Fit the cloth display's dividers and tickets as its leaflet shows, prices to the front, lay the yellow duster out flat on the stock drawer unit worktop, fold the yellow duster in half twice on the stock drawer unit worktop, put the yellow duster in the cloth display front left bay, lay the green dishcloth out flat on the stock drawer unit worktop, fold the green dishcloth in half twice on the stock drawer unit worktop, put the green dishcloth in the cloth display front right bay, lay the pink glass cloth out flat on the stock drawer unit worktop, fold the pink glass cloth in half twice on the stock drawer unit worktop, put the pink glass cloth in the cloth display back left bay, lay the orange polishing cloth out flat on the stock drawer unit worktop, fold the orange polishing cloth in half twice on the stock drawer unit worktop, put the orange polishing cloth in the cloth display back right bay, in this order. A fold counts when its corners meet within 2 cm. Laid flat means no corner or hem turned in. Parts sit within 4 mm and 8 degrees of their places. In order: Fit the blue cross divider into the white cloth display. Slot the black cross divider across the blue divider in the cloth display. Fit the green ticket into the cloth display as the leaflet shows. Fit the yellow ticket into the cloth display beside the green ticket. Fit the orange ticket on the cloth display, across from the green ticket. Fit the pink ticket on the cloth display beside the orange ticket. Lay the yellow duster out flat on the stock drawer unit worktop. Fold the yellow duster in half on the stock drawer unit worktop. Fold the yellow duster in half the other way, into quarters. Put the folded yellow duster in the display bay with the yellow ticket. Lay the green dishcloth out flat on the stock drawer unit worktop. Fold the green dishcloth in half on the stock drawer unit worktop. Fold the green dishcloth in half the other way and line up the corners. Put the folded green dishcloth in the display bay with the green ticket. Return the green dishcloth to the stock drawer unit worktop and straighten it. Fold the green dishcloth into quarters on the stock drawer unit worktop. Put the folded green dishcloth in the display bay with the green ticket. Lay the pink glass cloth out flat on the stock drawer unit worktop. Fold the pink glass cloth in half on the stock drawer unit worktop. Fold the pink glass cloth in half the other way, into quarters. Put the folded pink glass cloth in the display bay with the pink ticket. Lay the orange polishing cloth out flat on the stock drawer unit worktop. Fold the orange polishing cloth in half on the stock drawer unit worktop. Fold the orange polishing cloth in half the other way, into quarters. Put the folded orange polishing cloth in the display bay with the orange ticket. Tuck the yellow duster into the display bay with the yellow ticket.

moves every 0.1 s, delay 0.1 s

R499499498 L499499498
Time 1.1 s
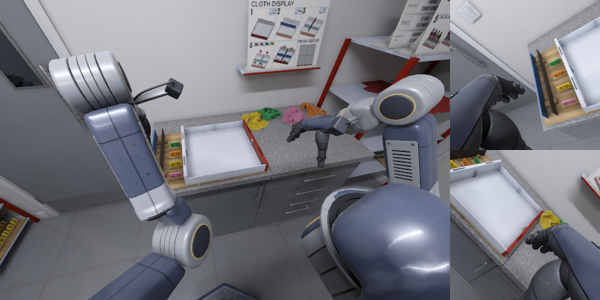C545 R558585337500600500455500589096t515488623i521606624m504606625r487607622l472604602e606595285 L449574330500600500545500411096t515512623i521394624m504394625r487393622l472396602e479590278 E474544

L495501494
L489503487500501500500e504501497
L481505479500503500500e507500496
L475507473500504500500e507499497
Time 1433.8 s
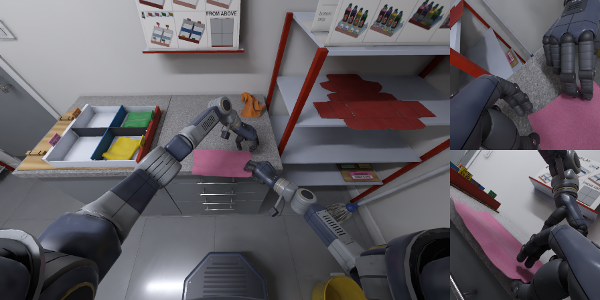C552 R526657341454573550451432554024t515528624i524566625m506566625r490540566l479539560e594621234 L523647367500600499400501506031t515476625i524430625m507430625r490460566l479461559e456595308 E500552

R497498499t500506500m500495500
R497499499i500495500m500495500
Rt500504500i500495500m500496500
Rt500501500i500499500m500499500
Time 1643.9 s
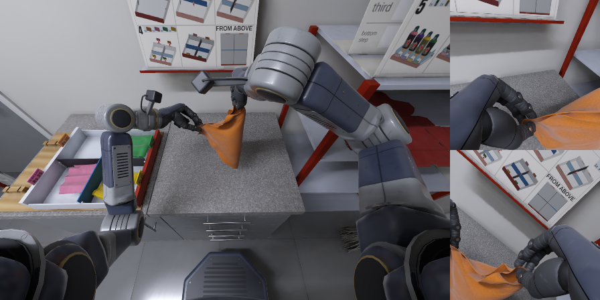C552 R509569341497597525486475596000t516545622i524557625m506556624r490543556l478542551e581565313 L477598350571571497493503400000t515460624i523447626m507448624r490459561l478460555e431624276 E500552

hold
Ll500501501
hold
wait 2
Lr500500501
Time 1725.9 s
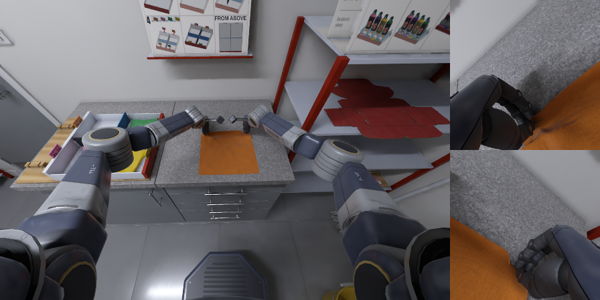C552 R528657402499600502495498600000t516546622i523553624m506555624r490543556l478542551e572589310 L474656400500600502499502400000t516458622i523446624m506448623r490457556l478458551e429581312 E500552

Ri499495498 Lm500505498
Li499508497
Li499508497
Lt501486495
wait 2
R501503498 Li498509497m500503499
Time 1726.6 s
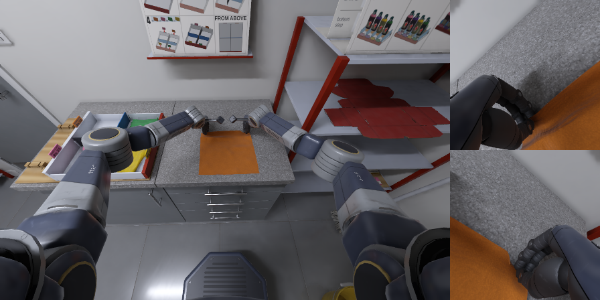C552 R528657402499600502495498600000t516546622i523553624m506555624r490543556l478542551e572589310 L474656400500600502499502400000t515457622i524446625m506452622r490457556l478458551e429581312 E500552

R501501497 L500501498500500500500
R501497496501500499500 L500497497
R502492496i499494498 L499493496501501500500t502486495i498510497
R502488495502499500500 L499488496503501500500
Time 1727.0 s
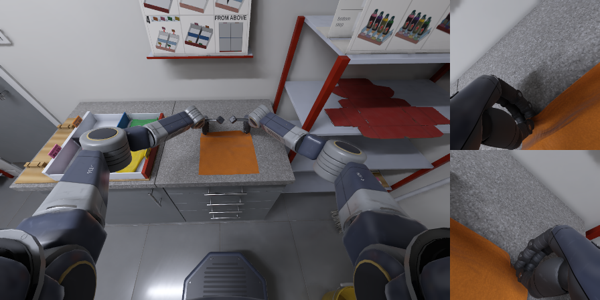C553 R528655400500600502495498600000t517547621i523552623m505554624r490543556l478542551e574589309 L474655399500600502499502400000t515456622i524446625m506452622r490457556l478458551e427580311 E500552

R502486494504499500500m500493497 L498486495504501500500t502486494m499503498
R501487493504499500500t500510496 L499486493504502500500i497511496
R501488492504499500500 L499488492504502500500t502485494m500504499
R501489492504499500500 L499489492504502499500t502486494m500504499
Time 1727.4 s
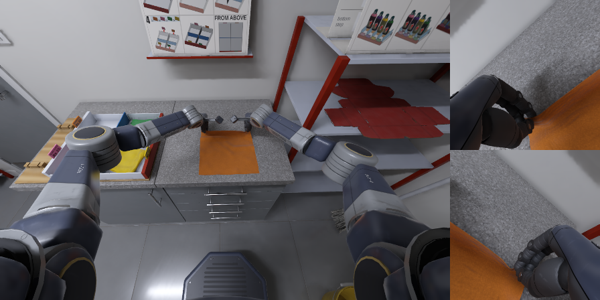C552 R529650399500600508494492599000t517547621i523552623m506554624r490543556l478542551e580589307 L473650397500600508496508400000t515456622i523446626m505452622r490457556l478458551e421578309 E500552

R500492493503499500500i499495498m500492496 L500491493503502499500
R500494495502499500500 L500494495502501500500t502485494i498512495
L499497497
R500499498t500511495
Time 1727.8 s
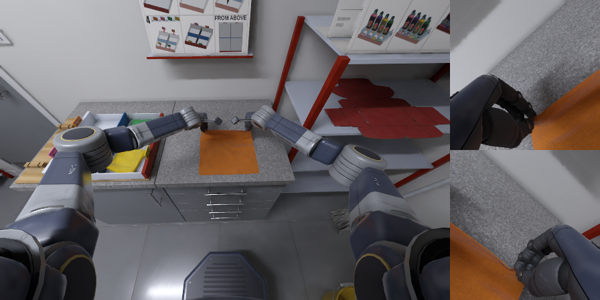C552 R529647397500599512492488599000t517547622i523552623m507553624r490543556l478542551e583589305 L473647395501599512495512401000t515456623i524446626m505453623r490457556l478458551e418577308 E500552

hold
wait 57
R500499498 L500499498e501497501
R500496495501500500500e504498499 L500496494501501500500e498496500
R501493491502499501500e508498496 L501493490502501500500e493497497
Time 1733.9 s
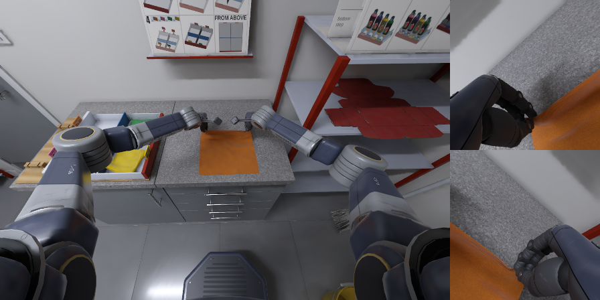C552 R529647397500599512492488599000t517547622i523552623m507553624r490543556l478542551e584589305 L473647395501599512494512401000t515456623i524446626m505453623r490457556l478458551e417576308 E500552

R501490486503499501500e513501492 L500490485503501500500e488498495
R501489482504499500500e515503490 L501488481504502499500e485499493
R502489480504498500500 L501488480504502499500e485499492
R502489480504498500500 L501489480504502500500
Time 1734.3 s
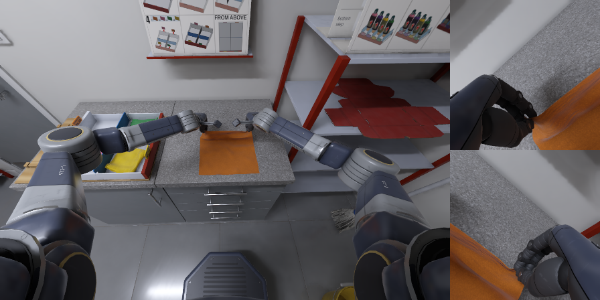C552 R529643392499599516491484598000t517547622i523552623m507553624r490543556l478542551e589589302 L474643390502599516492516402000t515455623i524446626m505453623r490457556l478458551e412575306 E500552

R502491480504499500500 L501491479504501500500
R502492479504500500500 L501493478504501500500
R502493479504499501500 L502493478504501499500
R502493479504499501500 L502494478504501499500e490503492
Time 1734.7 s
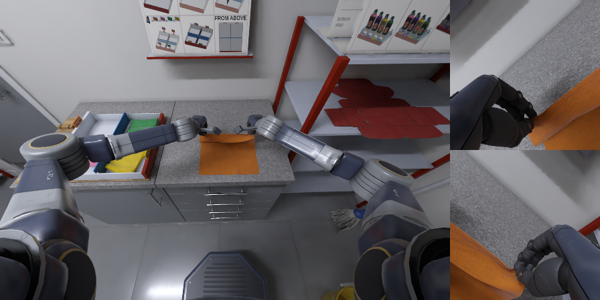C552 R530639382498597523489477597000t517547622i523552624m507553624r490543556l478542551e597594294 L474639380502597523490523403000t515455623i524446626m505453623r490457556l478458551e405578300 E500552

R502496478504499500500 L501495478504501500500
R501498478504499500500e509507485 L501498478504501500500
R501502478504499500500e508509483 L502502478504501500500
R502504477505499500500e507513480 L501504478505501499500
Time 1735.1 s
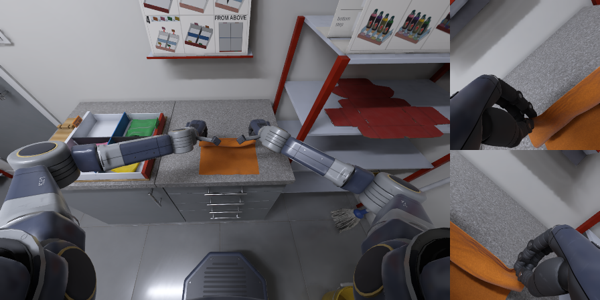C552 R531638374497595530488470595000t517547622i523552624m507553624r490543556l478542551e601598286 L475638371503596529489529405000t515455623i524446626m505453623r490457556l478458551e400581296 E500552

R502505477505499501500e506515478 L501505478505501499500
R501505478505500501500e504515477 L501505478505501499500
R501508480504500501500 L501508479504501500500
R501511481504499500500 L501512481504501500500
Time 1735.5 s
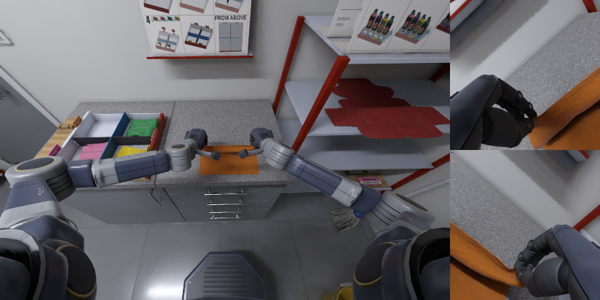C552 R531640365495593537488463592000t517547622i523552623m507553624r490543556l478542551e603605276 L476640362505593536488537408000t515455623i524446626m505453623r490457556l478458551e398588290 E500552

R502513482504499500500 L501514482504501499500
R501513483504499501500 L501513483504501499500
R501510486 L500510486
R500506489502500500500 L500506490502501500500
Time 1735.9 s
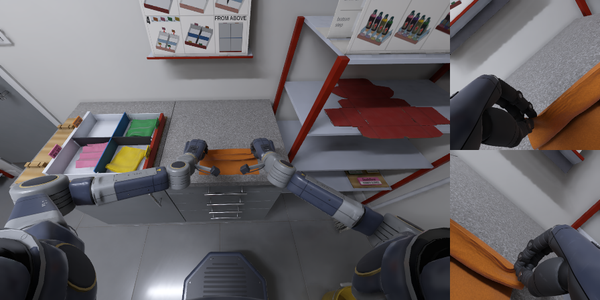C552 R532646358494591542487458590000t517547622i523552624m507554624r490543556l478542551e603611265 L477646355506591542487542410000t515455623i524446626m505453623r490457556l478458551e397595283 E500552

R500503494 L501503495
L500501498500500500500
hold
hold
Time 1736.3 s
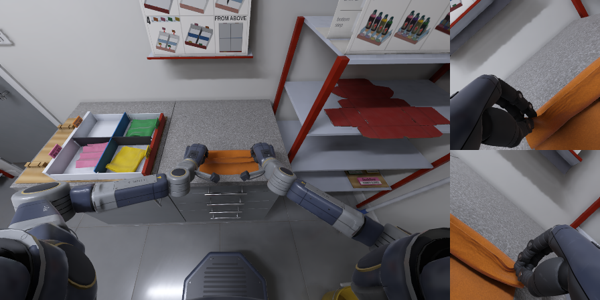C552 R532647356494590543487456589000t517547622i523552623m507554624r490543556l478542551e603612263 L477647354507590543487543411000t515455623i524446626m505453623r490457556l478458551e397596282 E500552

L500499499
hold
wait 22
R500500497501500500500 L500500496501500500500e500500500
R501501494502500500500 L500501493503500500500e499502497
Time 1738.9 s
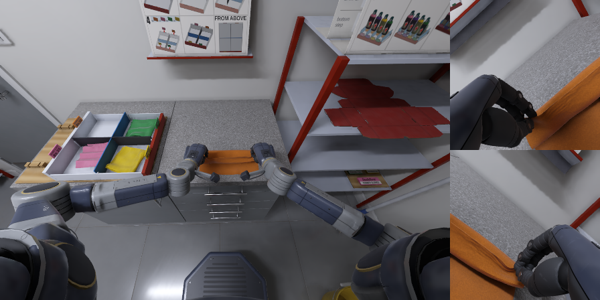C552 R532647356494590543487456589000t517547622i523552623m507554624r490543556l478542551e603612263 L477647354506590543487543411000t515455623i524446626m505453623r490457556l478458551e397596282 E500552

R501501490503499501500 L500503490504501499500
R500500488504499501500 L500504488504501499500
R501501488505500501500 L500504487504501499500
R501503488505500501500 L500505488505501499500
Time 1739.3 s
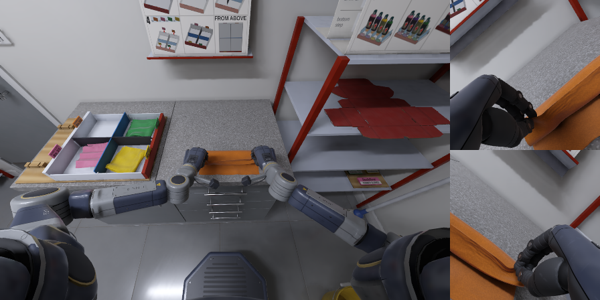C552 R532647352493588548487452587000t517547622i523552623m507553624r490543556l478542551e603614255 L477648350508588548486548413000t515455623i524446626m505453623r490457556l478458551e395599278 E500552

R501505488505500500500 L500506488505500499500
R500505488505500500500 L500506488505500499500
R500507489505500501500 L500507489505500499500
R500508491504500501500 L500508491504500499500
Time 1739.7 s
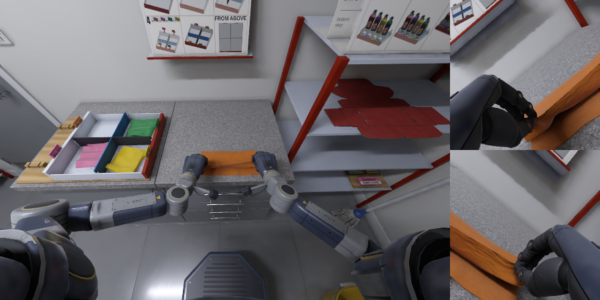C552 R533649348492583555487445582000t517547622i523552623m507553624r490543556l478542551e601617246 L477651345509584554487555418000t515455623i524446626m505453623r490457556l478458551e395603272 E500552

R500507493503499500500 L500506494503500500500
R499505496502499500500 L500504496502500500500
R499503498 L500503497
hold
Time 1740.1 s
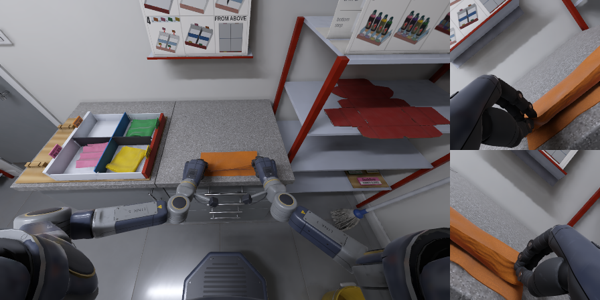C552 R533652346491581558487441580000t517547622i523552623m507553624r490543556l478542551e600618243 L477653343510581558487558420000t515455623i524446626m505453623r490457556l478458551e396605270 E500552

hold
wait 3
L499499500
hold
hold
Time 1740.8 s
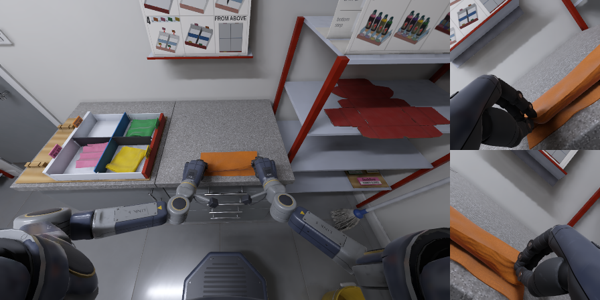C552 R533652346491581558487442580000t517547622i523552623m507553624r490543556l478542551e600618243 L477653343510581557487558420000t515455623i524446626m505453623r490457556l478458551e396605270 E500552

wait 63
R500501497 L501501497
R499502495t499506497i499497499m499495497r500499502l501499501 L501502495499500500500t502490496i497509497m500500499r500500501l500501501
R500502495495501500500t498493501i500506501m500504500r501497503l501499504 L500503494495500501500t501504500i499498499m501490502r500501504l501503503
R501502495491501499500t498488503i500507502m500506501r500498508l500499505 L499503494491500502500t500507502m501490503r500502508l501502507
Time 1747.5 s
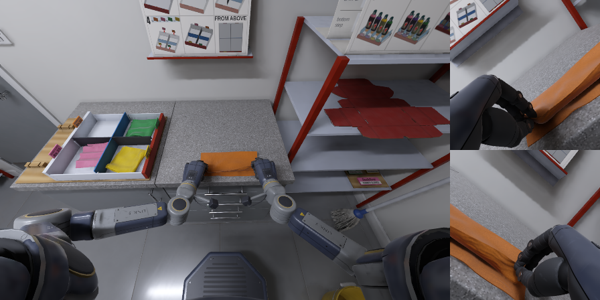C552 R533653344491583555488444582000t517546622i523553624m506554624r490541558l478541553e600618243 L477655342509583555487555418000t515456623i524445626m506451623r490458558l478460552e396605270 E500552

R500502495488500498500t498480503i501513502m500513502r500499505l500499504 L499502495489500502500t500518502i500488500m501485503r500501505l501501505
R500502495487500498500m500511501r500500503 L500501495487500502500t500519502i500487500m500486502l500500503
R499501493486500498500t500491500m500506500r500500502l500500502 L500501493486500502500r500500502l500500502e499488516
R500502492486500498500l500500502 L500503491486500503500t500513501i500497500m500496500r500501503
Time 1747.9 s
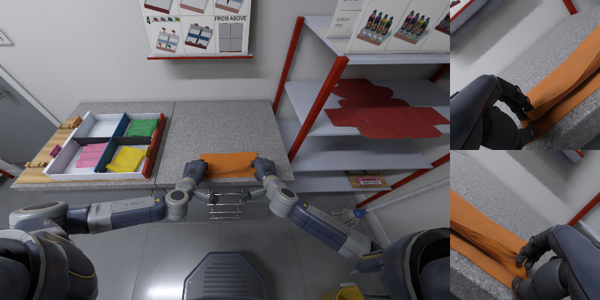C552 R533654341494592539486461591021t515530624i524566626m506566625r490540563l478540557e604614252 L477655339507592538485539409019t515467623i524432625m506434626r490459563l479461558e395600275 E500552

R499501491487499498500r500500502 L500504490487500503500t500513501i500501500l500500502
R499500490489500498500t499496501r500500502 L500503489488500502500t500514501i500502500
R500500488492500499500t499496501l501499501 L500503488491500502500t500514502
R500499487494500499500t499496501e505493504 L500502487494500501500t500503502i500501500m500502499
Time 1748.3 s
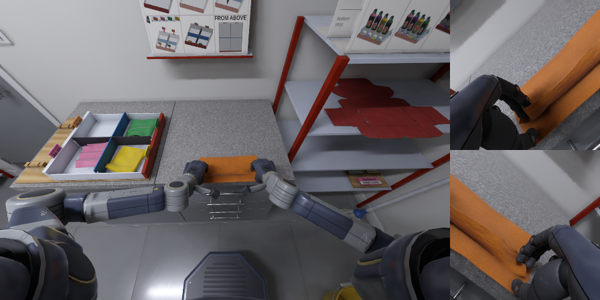C552 R533655337496597523485477596024t515528624i524566626m506566625r490540566l478540559e606611258 L477655334504597522484523404024t515472623i524433625m506433626r490460566l479461559e395596279 E500552

R500497488t500497501e504494502 L500500488t501492500i499504499m500506498r500500498l500500498
R500493491t500501500 L500494491t501479495i499507498m500509497r500500497l501500497
R500486496 L500486495t501481495i499508498m499508498
R500479501 L499479501t499507502i501497501m500495502r500500502l500500502
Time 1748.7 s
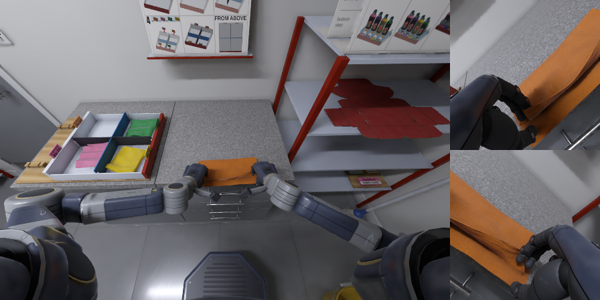C552 R533652333497598520485480597025t515526625i524566626m506566625r490540566l479539559e607609258 L477653331504598520484520403004t516459620i523440624m506442623r490460563l479461557e394596279 E500552

R500476510498500500500 L499475510498500501500i501494502r500500502l500500502e499483514
R500477516497500500500 L499476516496500501500
R500485512498500500500 L501484512r500500501l500500501
R500494504499500500500 Lm500499500
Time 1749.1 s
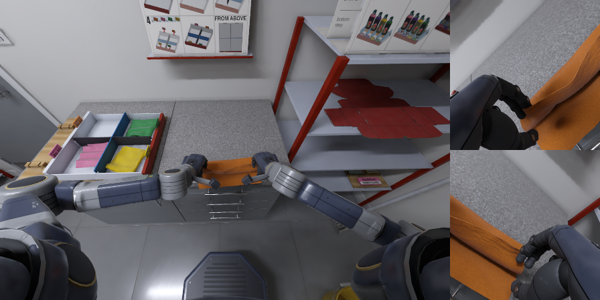C552 R533643338497599517485483597024t515527624i524566626m506566625r490540566l479539559e607607265 L477644335503599516484516403023t515472625i524434626m506434626r490460565l479461559e394590284 E500552

hold
hold
hold
hold
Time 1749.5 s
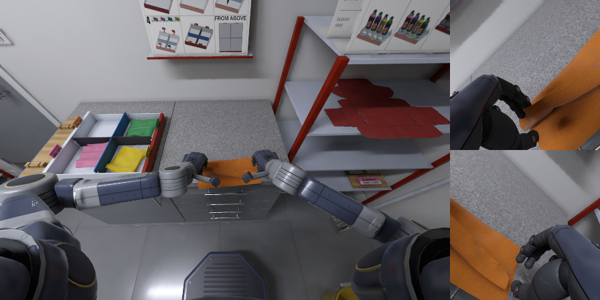C552 R533643338497599517485483597024t515527624i524566626m506566625r490540566l479539559e607606266 L477644336503599517484517403024t515473625i524434626m506434625r490460566l479461560e394590284 E500552

hold
R500500500 L500500500
hold
hold
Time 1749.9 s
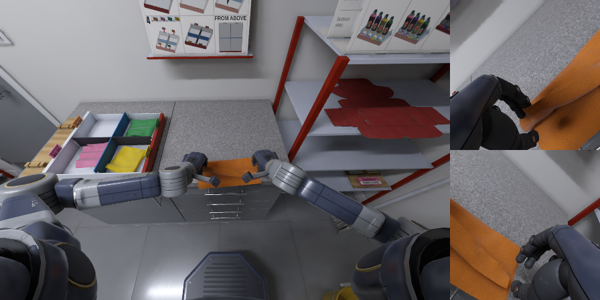C552 R533643338497599517485483597024t515527624i524566626m506566625r490540566l479539559e607606266 L477644336503599517484517403024t515473625i524434626m506434625r490460566l479461560e394590284 E500552

hold
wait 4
R498499501500497500500t500501500
R495498504500493500500i500498500
R493497507500489500500t501506499i499496499m500497499r500500499
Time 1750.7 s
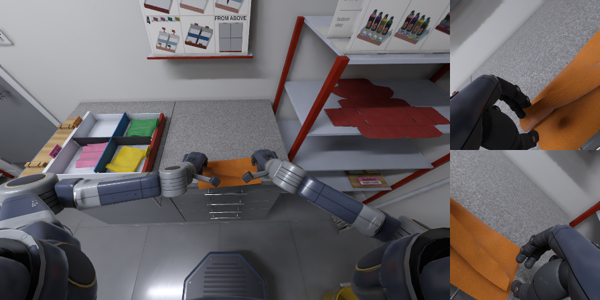C552 R532643339496599516480483597024t515528624i524566626m506566625r490540566l479539559e608605267 L477644336503599517484517403024t515473625i524434626m506434625r490460566l479461560e394590284 E500552

R492497509500486500500t500503500i500497500m500497500r500501500
R492497510500486500500t500505499i499497499m500497499r500500499
R491496510500486500500t500501500i500499500m500498500r500500501e507478518
R490496510500485500500t500504499i500497499m500498499r500500499e506476519
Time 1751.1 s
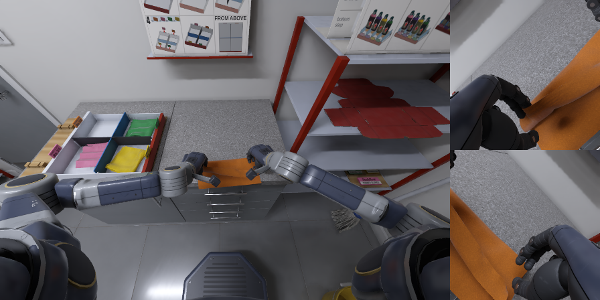C552 R528641344494599515460484590015t515532624i523562625m506563625r490540566l479539559e611597274 L477644336503599517484517403024t515473625i524434626m506434625r490460566l479461560e394590284 E500552

R490496510501485501500t500501501i500499501m500498501r500500501e504476518
R489498508501486500500t500503500i500498500m500499500r500500499
R488501507500486499500t500500501m500499501r500500501
R486502507500486500500t500504499i500497499m500498499r500500499
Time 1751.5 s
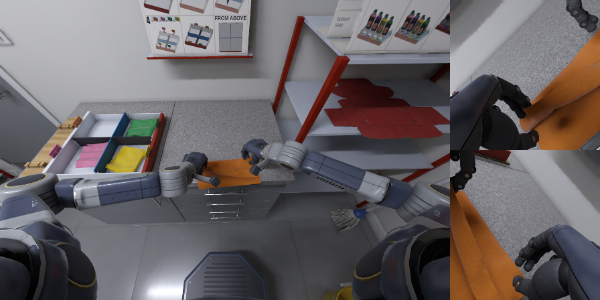C552 R523641347491599514443484581011t515534624i523560625m506561625r490540566l479539559e612589280 L477644336503599517484517403024t515473625i524434626m506434625r490460566l479461560e394590284 E500552

R486502507501486500500t499500500i500499500m500498500r500500501
R487502507501485499500t500504499i500499500r500500499
R487502507500485499500t500500501m500498501r500500501
R487501507500486499500t501504499i500498499m500499499r500500499e487472524
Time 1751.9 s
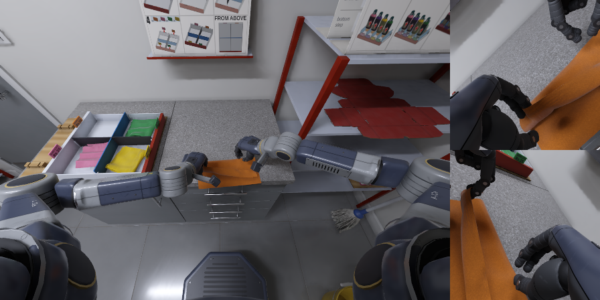C552 R517642351490599512426484566007t515537624i523558625m506559625r490540566l479539559e609579289 L477644336503599517484517403024t515473625i524434626m506434625r490460566l479461560e394590284 E500552

R487501507501486500500t500499500i500499500m500498500r500500501e486480521
R486501507501486500500t500504499i500498500m500498499r500500499e486494516
R486502506501486499500t500498501i500500501m500499501r500500501e487509510
R486504503501485499500t500503499i500499499m500499499r500500499e487518506 L500499499
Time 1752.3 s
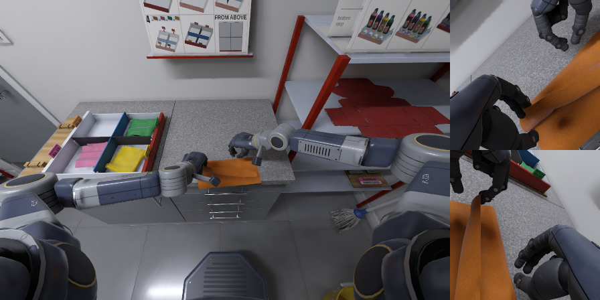C552 R511643355488599510413485546003t515539624i523557625m506557625r490540566l479539559e602572299 L477644335503599517484517403024t515473625i524434626m506434625r490460566l479461560e394589284 E500552

R486507500501485499500t500498501i500500501m500500501r500500501
R486507500501486499500
R486508500501486499500i500502501m500501501
R486508500501485499500i500499499m500499500
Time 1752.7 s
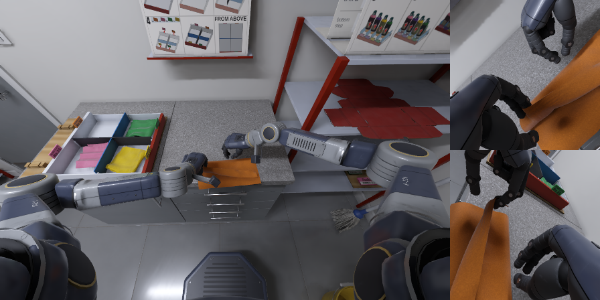C552 R504647356488599509404486526005t515537625i524557626m506557626r490540567l479539559e596581301 L477644335503599517484517403024t515473625i524434626m506434625r490460566l479461560e394590284 E500552

R486508500501486499500
R489511500501490500500i500499500r500500499
R494514499501494500500
R497513498501497500500
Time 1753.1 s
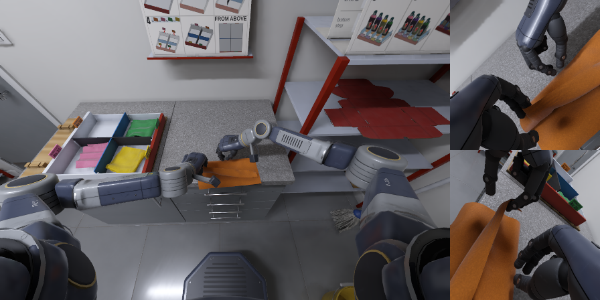C552 R500651356487599508402486511005t515537625i524556625m506556625r490540566l479539559e590586303 L477644335503599517484517403024t515473625i524434626m506434625r490460566l479461560e394590284 E500552

R499510499e495504502
R500505499e497501502
hold
hold
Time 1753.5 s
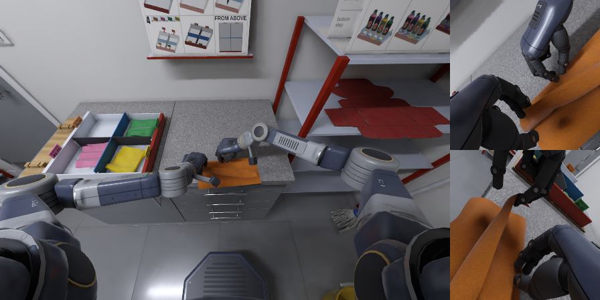C552 R499655356487599508401486509005t515537625i524556626m506556625r490540566l479539559e588588303 L477644335503599517484517403024t515473625i524434626m506434625r490460566l479461560e394590284 E500552

L500500499
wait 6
R500501498
R500503498
hold
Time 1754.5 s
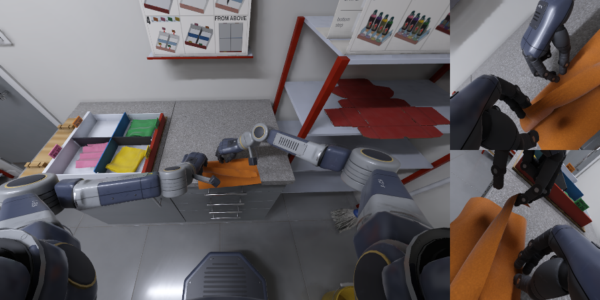C552 R499655355487599508401486509005t515537625i524556626m506556625r490540566l479539559e588589303 L477644335503599517484517403024t515473625i524434626m506434625r490460566l479461560e394590284 E500552

R501501500
hold
R500501500
R500501502
R500501504
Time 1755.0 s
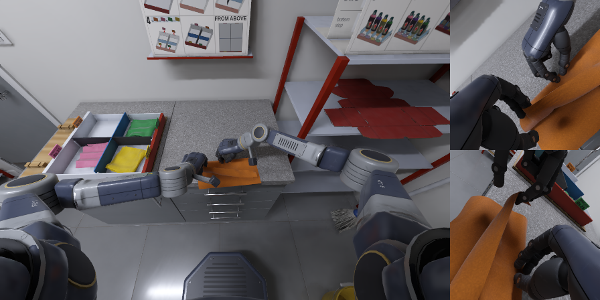C552 R499656356487599508401486509003t516538624i524556626m506556625r490540566l479539559e588589303 L477644336503599517484517403024t515473625i524434626m506434625r490460566l479461560e394590284 E500552

R500501506t499499500
R500501508
R500500509
R500500509
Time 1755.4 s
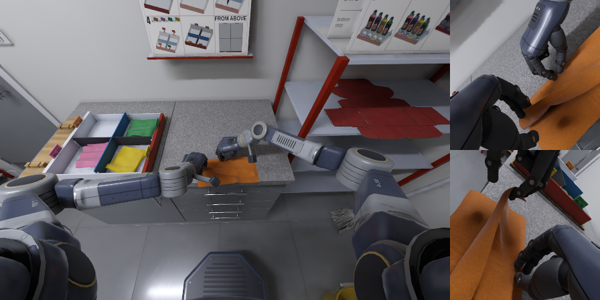C552 R499656359487599508401486509003t516539624i524556626m506556625r490540566l479539559e586589304 L477644336503599517484517403024t515473625i524434626m506434625r490460566l479461560e394590284 E500552

R500500508t499498501
R499501508t499498501
R499501509t499497501
R500501507
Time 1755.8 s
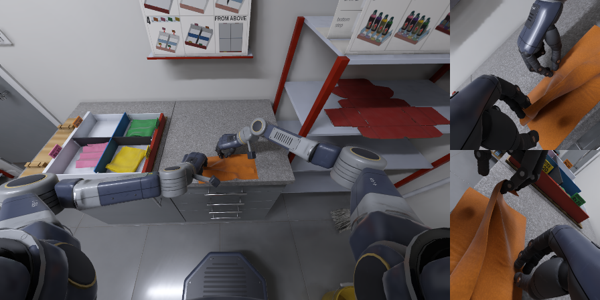C552 R499656364487599508401486509003t515539624i524556626m506556625r490540566l479539559e582590306 L477644336503599517484517403024t515473625i524434626m506434625r490460566l479461560e394590284 E500552

R500501505
R501501504t498496500
hold
R501500500
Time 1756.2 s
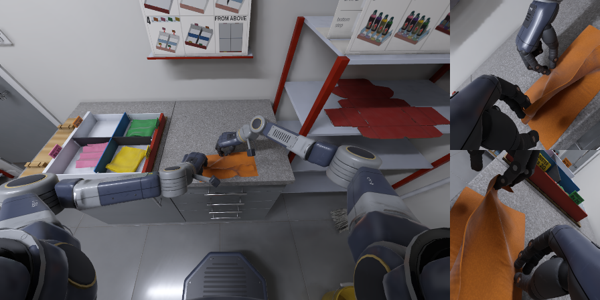C552 R499656366487599508401486509003t515538624i524556626m506556625r490540566l479539559e581590306 L477644336503599517484517403024t515473625i524433626m506434625r490460566l479461560e394590284 E500552

hold
Li500501499
Rt499497501
hold
